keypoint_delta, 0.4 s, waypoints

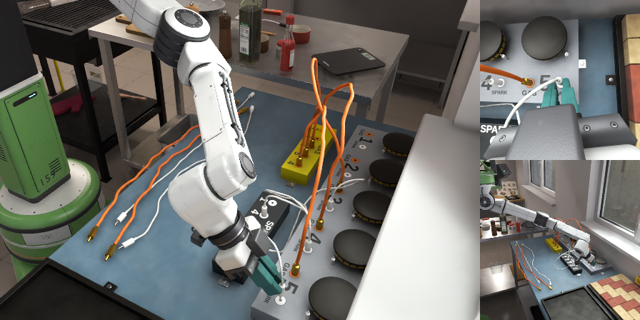R 64 640 470, 58 79 -19, -32 0 -95, 11. Base. Camera 721, 0 61 79, 100 -1 0

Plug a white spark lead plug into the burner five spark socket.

R500510500498501490505501510 B500500500
